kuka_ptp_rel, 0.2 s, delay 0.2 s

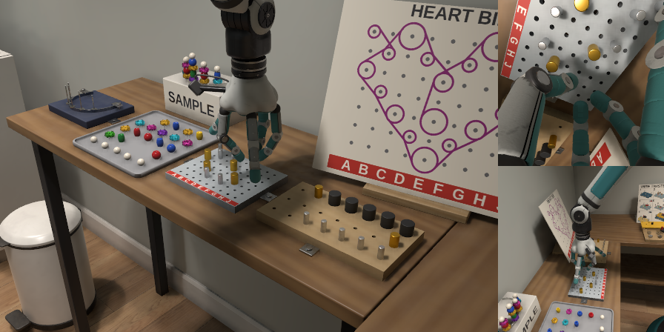R joints -3 54 85 0 40 28, 665 30 864, 0 0 -100, 91 -42 0, 22, tips 0 -19 147, 105 -34 136, 11 15 147, -11 15 147, -109 -36 132. Torso joints 756. Base. Camera 53 -538 1280, 64 60 -47, 68 -73 -1

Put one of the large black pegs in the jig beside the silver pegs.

PTP_REL {A1 3.95, A2 1.00, A3 -2.08, A4 0.30, A5 1.27, A6 -8.67}
GRIP(29.1)
